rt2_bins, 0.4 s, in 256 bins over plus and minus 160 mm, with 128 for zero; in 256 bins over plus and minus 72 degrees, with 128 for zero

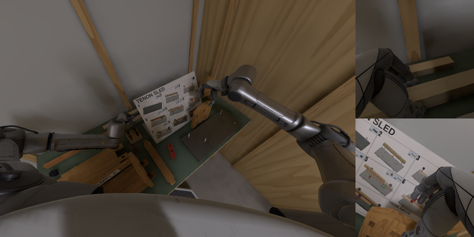R 617 -93 1040, -1 13 -99, 71 70 8, 61, tips 12 12 134, 25 89 136, 6 89 136, -11 90 131. L 571 359 843, 40 -26 -88, -67 -74 -9, 24, tips 15 -26 134, 22 -66 135, 7 -66 135, -11 -66 131. Base. Head 6 53. Camera 128 8 1509, 59 6 -80, 10 -99 0

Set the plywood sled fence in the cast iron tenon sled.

0 128 128 123 128 128 128 124 128 132 128 128 124 128 128 126 128 128 124 128 128 128 128 128 128 128 234 128 128 128 128 128 128 128 128 128 128 127 129 128 128 128 128 128
